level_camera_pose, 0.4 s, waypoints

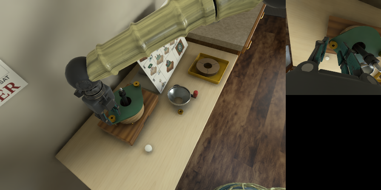R -185 509 274, 0 100 0, 57 0 82, 38. Camera 675, -9 82 57, 99 12 0
R454627319500600500557500582038

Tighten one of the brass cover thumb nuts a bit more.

R454628319500600501557499582038
